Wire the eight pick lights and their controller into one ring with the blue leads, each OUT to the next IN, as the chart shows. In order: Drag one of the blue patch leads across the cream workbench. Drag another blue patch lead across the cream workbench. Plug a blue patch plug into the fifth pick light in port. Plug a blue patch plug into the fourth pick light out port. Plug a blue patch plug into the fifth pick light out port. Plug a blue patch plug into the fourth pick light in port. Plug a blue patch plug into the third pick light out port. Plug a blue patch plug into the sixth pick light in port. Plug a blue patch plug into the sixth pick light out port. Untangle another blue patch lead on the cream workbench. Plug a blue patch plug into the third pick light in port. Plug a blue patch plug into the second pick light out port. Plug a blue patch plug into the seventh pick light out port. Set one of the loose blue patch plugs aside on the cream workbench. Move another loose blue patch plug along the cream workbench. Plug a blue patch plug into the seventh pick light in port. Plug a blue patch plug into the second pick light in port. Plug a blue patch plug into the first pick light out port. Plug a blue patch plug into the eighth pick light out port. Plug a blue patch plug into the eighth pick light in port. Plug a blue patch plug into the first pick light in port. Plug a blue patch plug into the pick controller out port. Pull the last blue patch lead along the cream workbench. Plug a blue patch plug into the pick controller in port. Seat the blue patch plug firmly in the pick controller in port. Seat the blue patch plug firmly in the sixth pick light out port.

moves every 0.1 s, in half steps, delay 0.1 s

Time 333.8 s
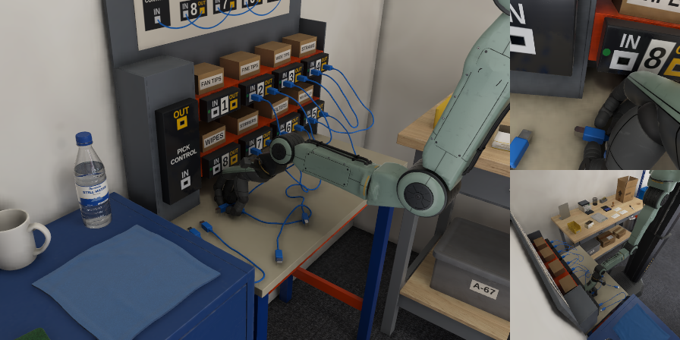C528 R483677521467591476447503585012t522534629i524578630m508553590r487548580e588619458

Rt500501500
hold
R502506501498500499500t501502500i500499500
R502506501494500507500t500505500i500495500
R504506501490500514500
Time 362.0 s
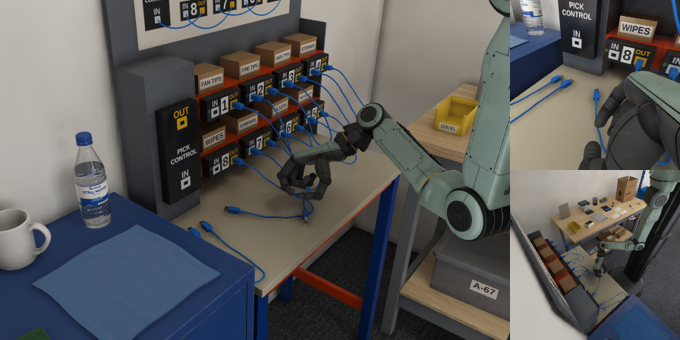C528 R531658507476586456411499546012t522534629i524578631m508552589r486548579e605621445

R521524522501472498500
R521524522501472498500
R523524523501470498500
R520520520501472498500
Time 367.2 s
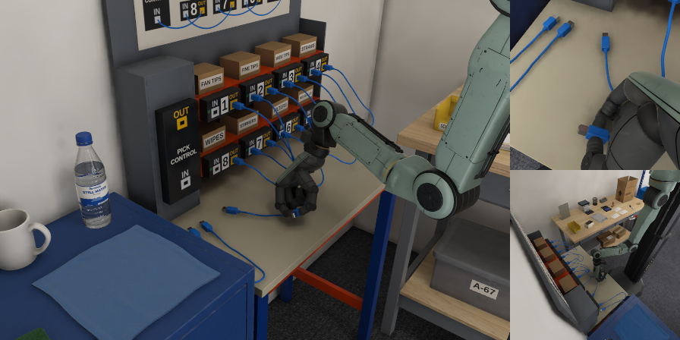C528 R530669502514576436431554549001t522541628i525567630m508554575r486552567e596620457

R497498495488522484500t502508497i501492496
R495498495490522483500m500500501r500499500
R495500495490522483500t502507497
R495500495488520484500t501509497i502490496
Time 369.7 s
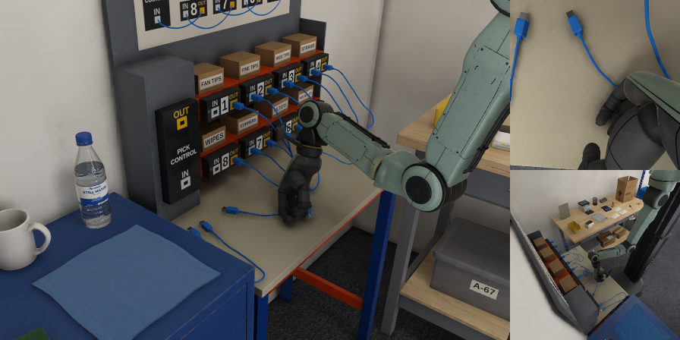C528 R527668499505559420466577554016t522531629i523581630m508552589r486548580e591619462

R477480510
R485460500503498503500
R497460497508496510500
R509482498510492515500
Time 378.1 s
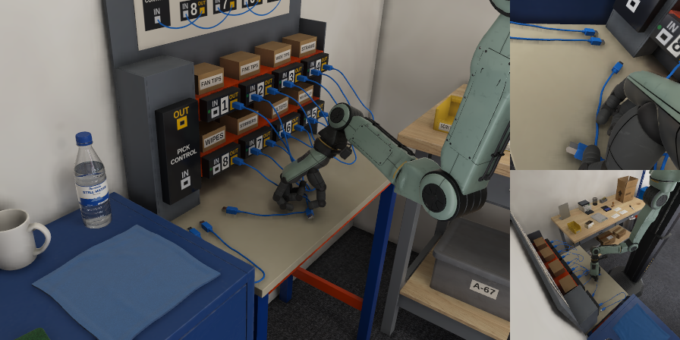C528 R534674517510598482401511506020t522528628i523584631m508552589r486548580e600620455

R509506498
R504502499
hold
Rt500499500
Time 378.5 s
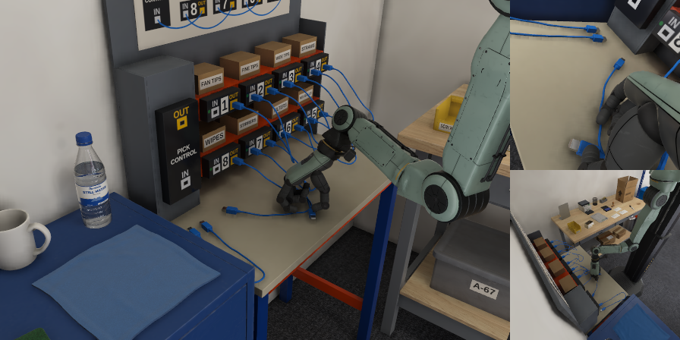C528 R536675517510598482401511506020t523529628i523584631m508552589r486548580e600621455

hold
Rt499499501
R500500500t499499501
hold
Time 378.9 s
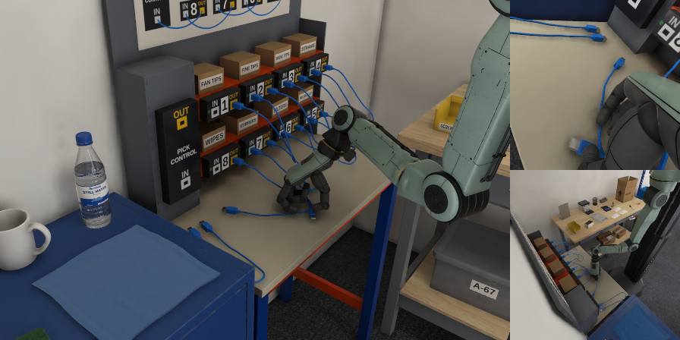C528 R536675517510598482401511506020t523529628i523584631m508552589r486548580e600621455

hold
R503500503491498502500t500503500i501496500
R507500504481498501500t500505500i501495500
R517502507475496502500i501495500
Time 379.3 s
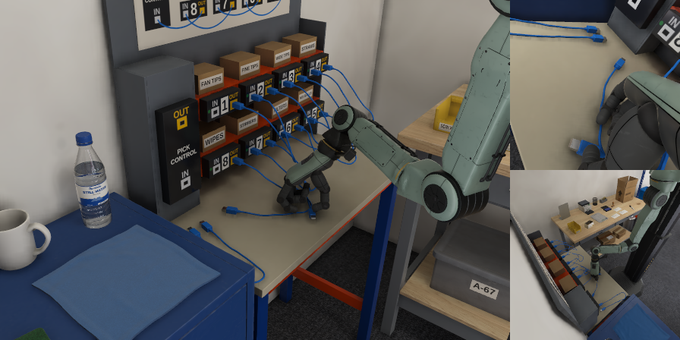C528 R537675517509597477401511504018t522530629i523582631m508552589r486548580e599620458

R521504506474494505500i500495500
R517512505473494507500i500495500
R510520503474494505500t499500501i500495500
R504518499484496504500t499500502i501495500
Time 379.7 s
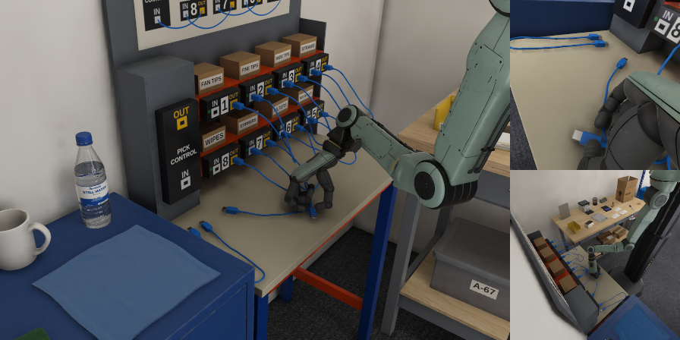C528 R540675517507591459400507499008t524536626i523576631m508552589r486548580e597618468

R499516498t498501503i501495500
Rt498498503i501495500
Ri500495500
Rt499497500i500495500
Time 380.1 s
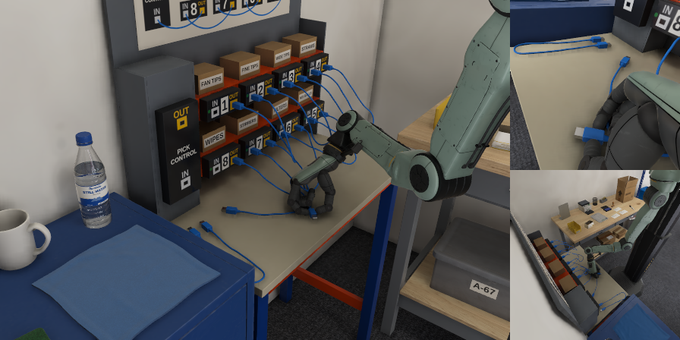C528 R540678517506589455400505497006t523535629i525570631m508552589r486548580e597618468

R502496499i500495500
R499486498i501495500
R495474495499502502500t500504499i500497498r500500499
R492476483499508504500t501513496i502491494m500500497r500500497
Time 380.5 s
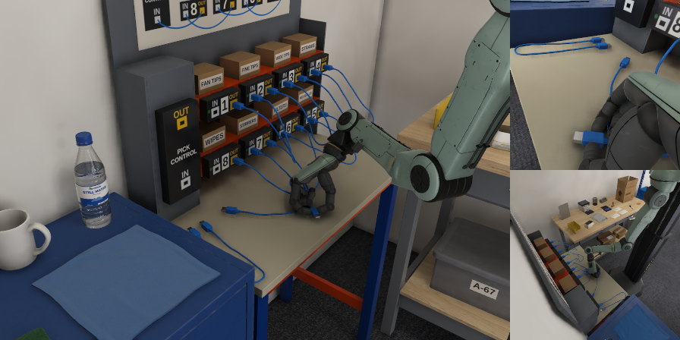C528 R540675516506589455400505497007t522533629i525565631m508552589r486548580e597618467

R489484472498512506500t502520492i503485489m500500496r500500496
R489488472500512506500t502520491i504482488
R489492479501510504500t502520490i504480487m500500496r500500496
R492498490499506504500t501520490m500500496
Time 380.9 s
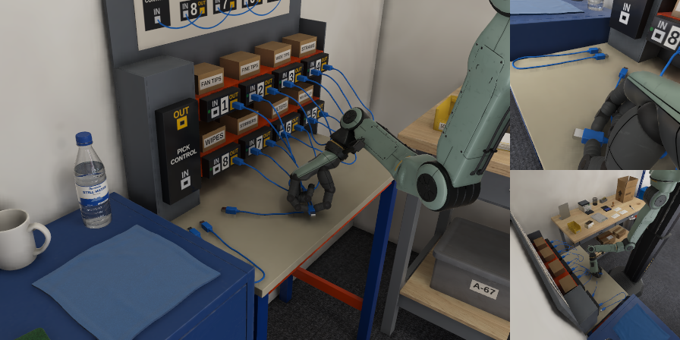C528 R537671511498589455400501506003t523537629i525566631m508552586r486548576e600620459

R499500498m500500496r500500497
Rm500500496r500501497
hold
R498498499500502500500m500500496r500501497
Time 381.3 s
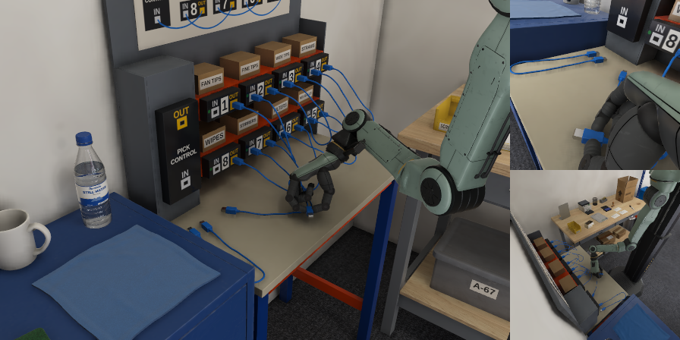C528 R537671510496589455400500507003t523537629i525566632m508552580r486549572e600620459

R494496498500510500500
R490496499500518500500m500501497r500501497
R484494498500526500500
R482492499500530500500
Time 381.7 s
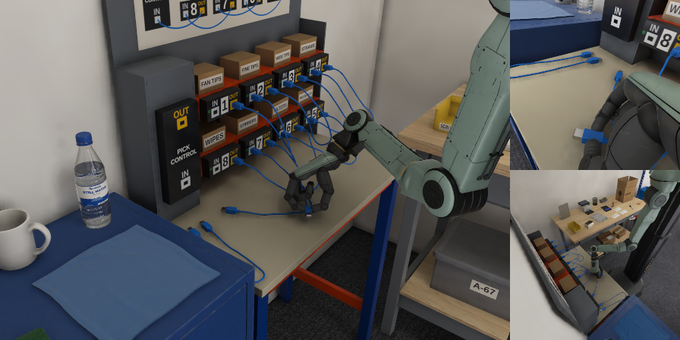C528 R535671510492589455402500517003t523537629i525566632m508553577r486550569e602621455

R482492497500532500500m500501499r500502499
R480492497500534500500
R480494497499534502500
R480494499501532502500
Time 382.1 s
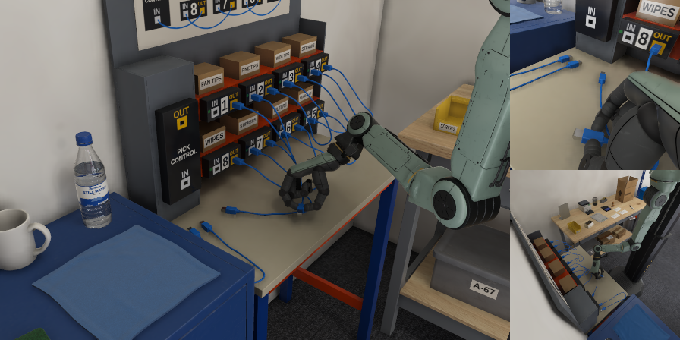C528 R530669510481589458409500541004t523537629i525566632m508554576r486552567e605621446

R482494499502532501500
R482494499500534500500
R482494499500534500500
R482494499500532500500
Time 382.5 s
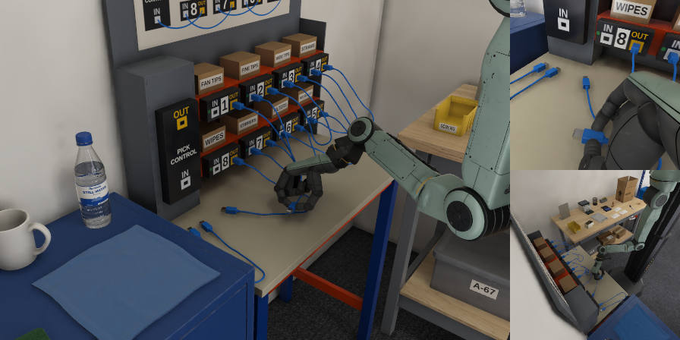C528 R525667510471589464422500563004t523537629i525566632m508554576r486552567e608621439

R481494501502532501500
R482494499502534501500
R482494499499534502500
R482494499499532502500
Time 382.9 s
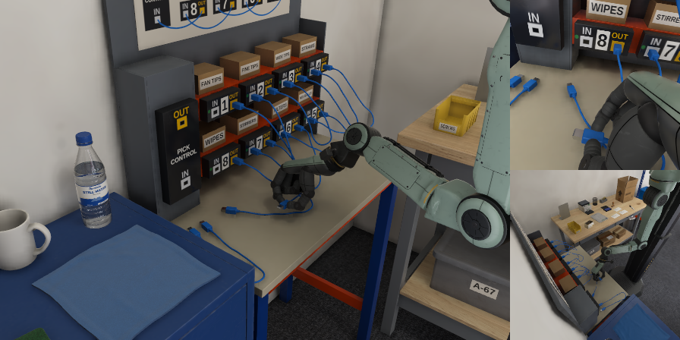C528 R521666511463589473441500580004t523537629i525566632m508554576r486552567e613621434

R481494501500532500500
R481494501500534500500
R481494501502534501500
R482494499502532501500
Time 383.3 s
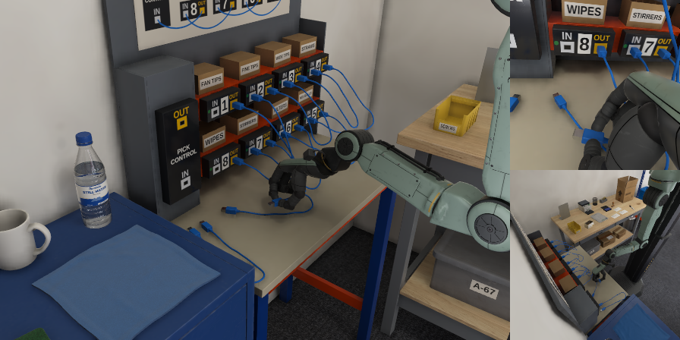C528 R516664512457588483463500593004t523537629i525566632m508554576r486552567e616620433

R479492501500532500500
R479490503500534500500
R478490505500534500500
R478490507500532500500
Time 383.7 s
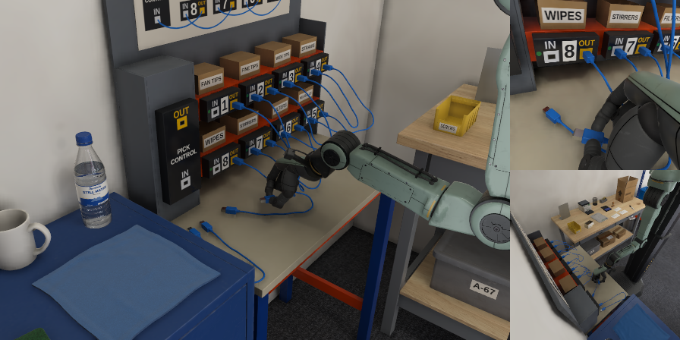C528 R512662512454588495487499599004t523537629i525566632m508554576r486552567e615621437

R476488506500532500500
R478488507500534500500
R478486507500534500500
R476488504500532500500
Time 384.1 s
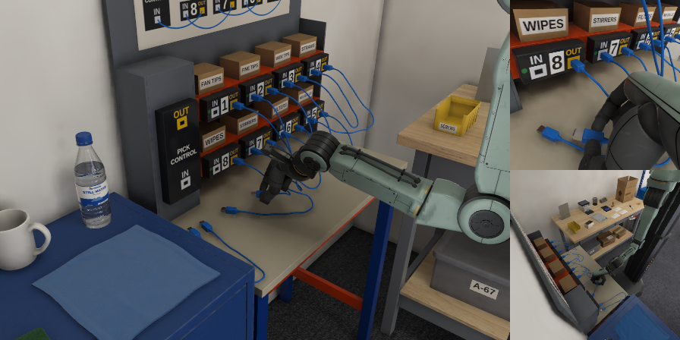C528 R507660515453588507513499599004t523537629i525566632m508554576r486552567e608621442

R476488506500532500500
R476488506498532499500
R480488505500526500500
R484492504500520500500
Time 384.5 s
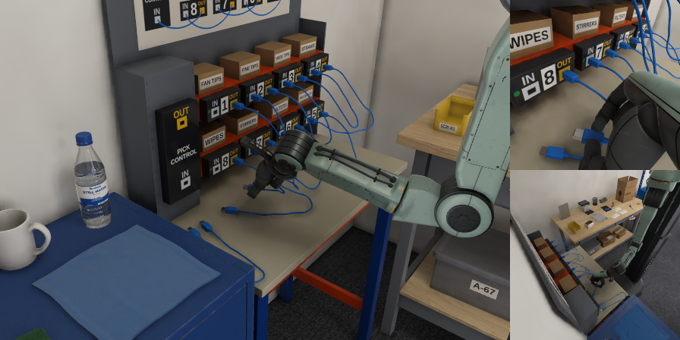C528 R501657516456588518536500593004t523537629i525566632m508554576r486552567e598621446

hold
R498498499
R500498500500500500500
hold
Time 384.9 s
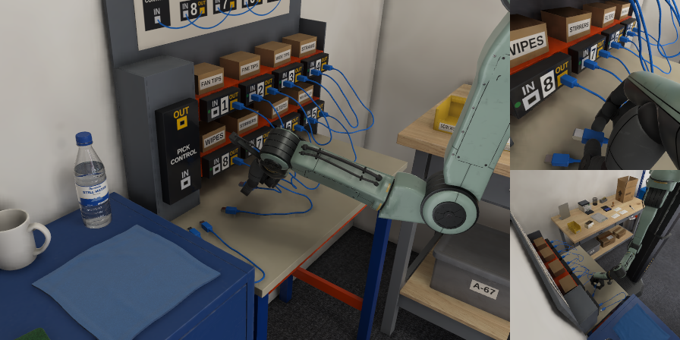C528 R500656517457588520542500591004t523537629i525566632m508554576r486552567e595621447

R498500501500502500500
R491498504500510500500
R480494507500518500500
R471492509500524500500
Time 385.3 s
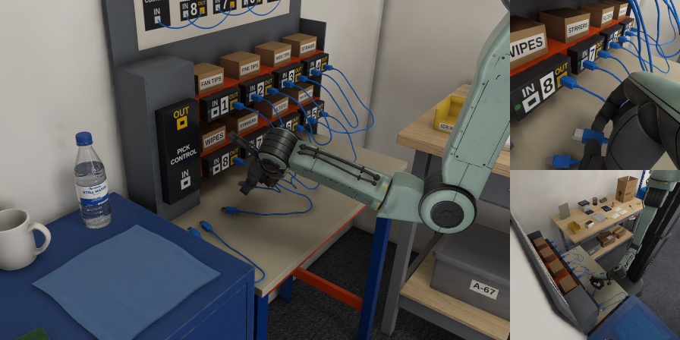C528 R499656518458588523547500588004t523537629i525566632m508554576r486552567e591620448

R466490512498528499500
R465488514499530498500
R465488516501528498500
R464492519500518500500
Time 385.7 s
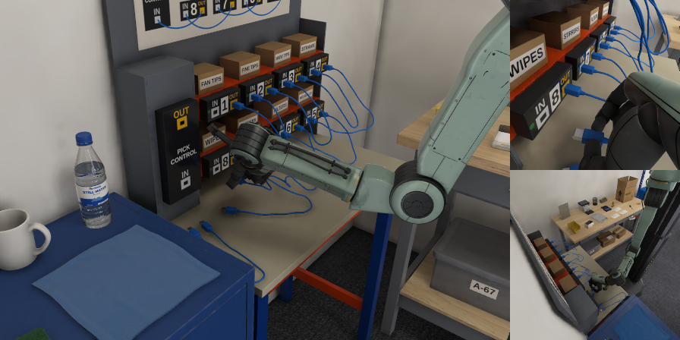C528 R492654521464588531565500576004t523537629i525566632m508554576r486552567e575616453

R465498524500508500500
R479500517
hold
R501498498
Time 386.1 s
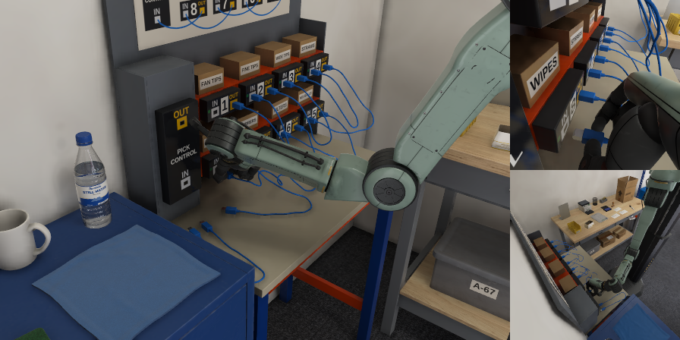C528 R486653525466588533569500572004t523537629i525566632m508554576r486552567e568613455

hold
hold
hold
hold
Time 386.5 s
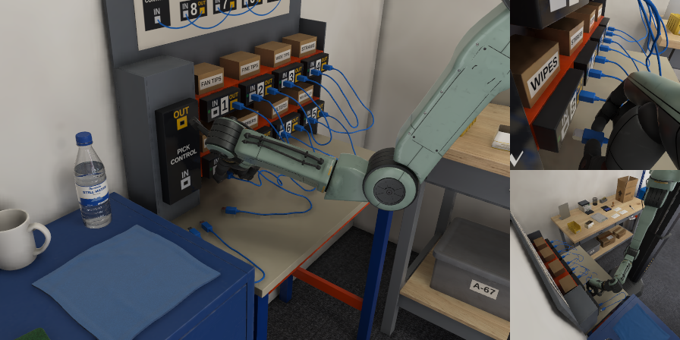C528 R486653525466588533569500572004t523537629i525566632m508554576r486552567e568613455

hold
hold
hold
R497500505501504498500
R495498511502506494500
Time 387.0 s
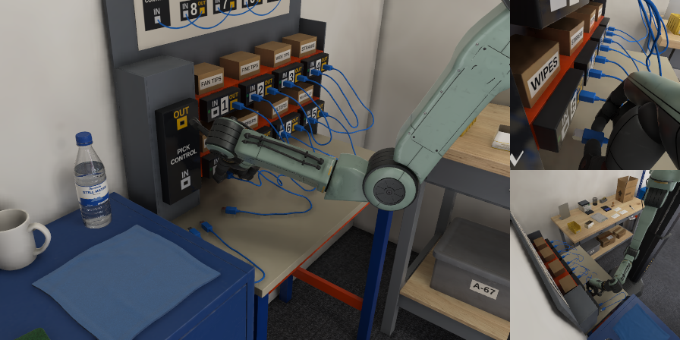C528 R486653525466588534569499572004t523537629i525566632m508554576r486552567e567613455

R493498513504506493500
R491498512503504495500
R489498510501502496500
R491500510
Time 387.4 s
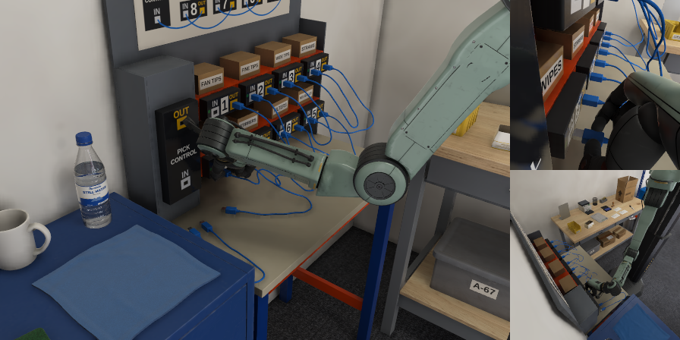C528 R484653528471589536572495569004t523537629i525566632m508554576r486552567e562611457

R494500507
hold
hold
R495500505501500502500
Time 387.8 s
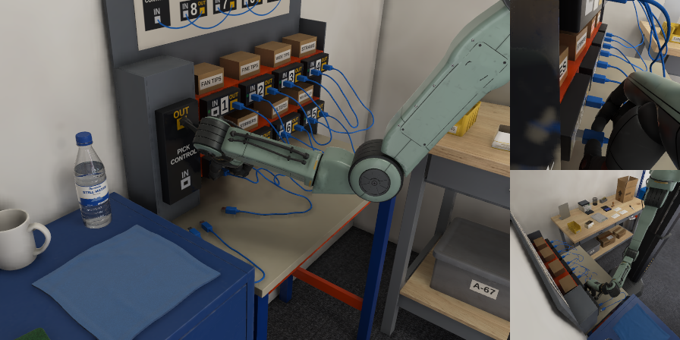C528 R483653528472589536572495569004t522537629i525566632m508554576r486552567e562610457

R490498506503500505500
R490498508502498507500
R490500508500498506500
R488498507500498506500
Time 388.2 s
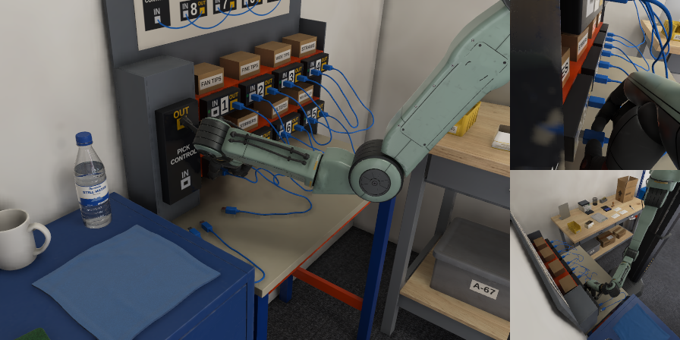C528 R482653529469587537572496570004t522537629i525567632m508554576r486552567e562610457

R485498509502498507500
R485500510502500507500
R483500510502500507500
R480498511502498507500
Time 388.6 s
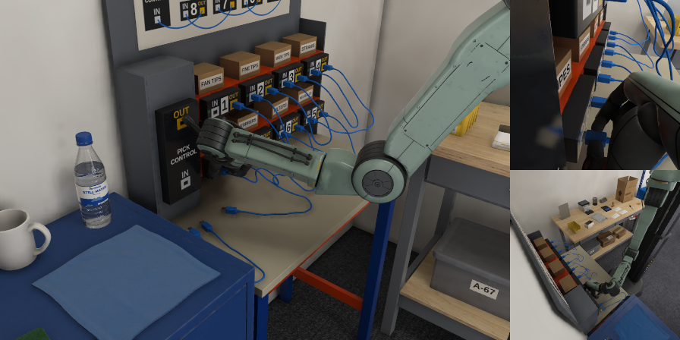C528 R481653530465585538572498570003t519538628i525567632m508554576r486552567e563611457

R482498512t506520491i505478486
R485498509501498504500
hold
hold
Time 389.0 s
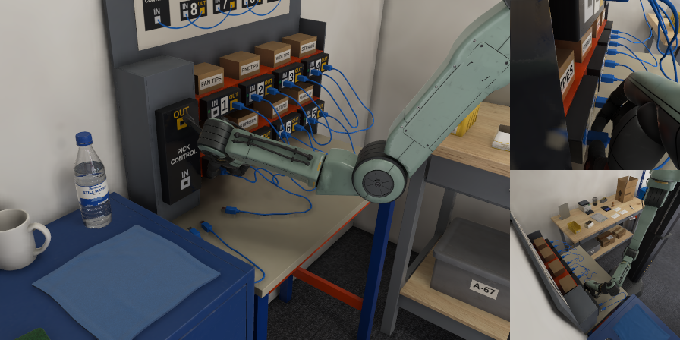C528 R480653531462584539571500571003t518538628i524567632m508554576r486552567e563611457

R491498504
R496498501t506514494i503485490m500499503r500498503
R496500501t505504498i501500495m500498509r500499506
R496496501t504497501i499510498m500499509r500497511
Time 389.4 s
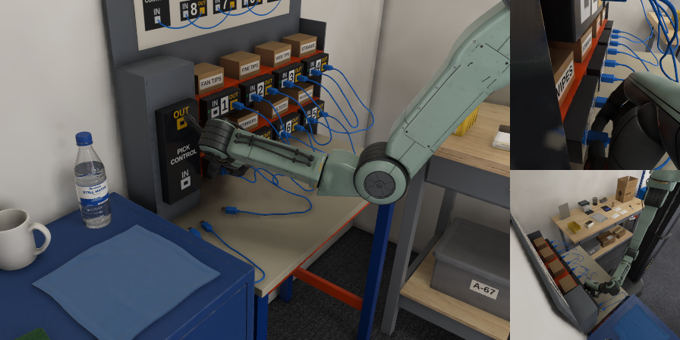C528 R480653530462584539571500571002t519538628i526567632m508553577r486551569e564611457

R503474497t503496502i496512499m500500507r500497508
R510456486t502495501i497511500m500500507r500498506
R506458460t501498500i499504500
R495470434
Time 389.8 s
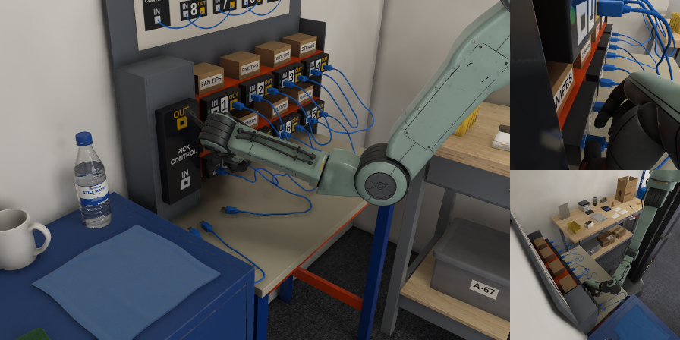C528 R481646528461584539571500571012t522534629i523579630m508552588r486548579e565612455

R481488414499500498500i500498500r500500501
R477508405497500495500
R485534409493498494500
R496556420492496492500
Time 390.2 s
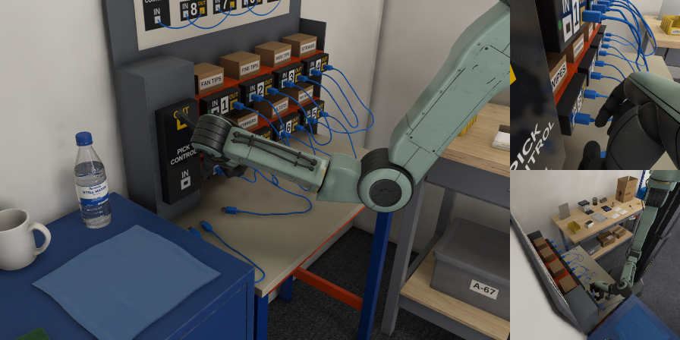C528 R477645509463585537570500571012t523534629i523578630m508552590r486548580e563612449

R501572434492496492500
R501580449491496494500
R500572469
R499554487
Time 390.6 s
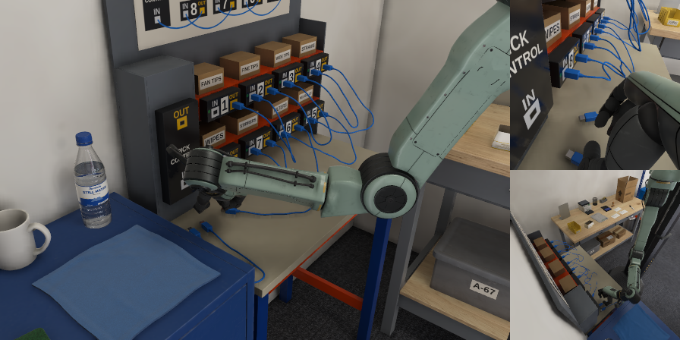C528 R477662496466589532569500573012t523534629i523578630m508552590r486548580e564612446

R501530496498500499500
hold
hold
hold
